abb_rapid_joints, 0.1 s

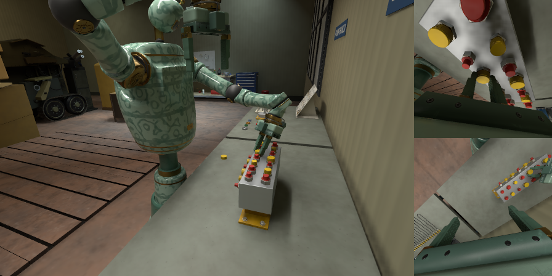R joints 142 59 -114 103 -110 131 -161, 380 -332 1384, 0 0 -100, 42 91 0, 110. L joints 61 -2 -56 49 109 -115 -55, 474 -31 1036, -30 -31 -90, 71 -71 1, 28. Torso joints 494. Base. Camera 588 -859 1395, -36 87 -34, 93 37 -4
T_ROB_R: MoveAbsJ [141.8,59.2,-114.2,102.6,-109.7,131.0,-161.2], vmax, fine, tool0;
T_ROB_R: g_MoveTo 110.0;
T_ROB_L: MoveAbsJ [61.1,-2.2,-55.9,49.0,108.6,-115.0,-55.2], vmax, fine, tool0;
T_ROB_L: g_MoveTo 27.6;
Set_torso [494.3];
Set_base [0.0,0.0,0.0];

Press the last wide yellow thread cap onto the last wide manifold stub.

T_ROB_R: MoveAbsJ [141.6,58.9,-114.3,101.9,-109.7,130.9,-161.6], vmax, fine, tool0;
T_ROB_L: MoveAbsJ [60.5,-3.2,-56.0,46.5,106.3,-113.1,-57.6], vmax, fine, tool0;
T_ROB_L: g_MoveTo 0.0;
Set_base [0.2,-0.1,0.0];
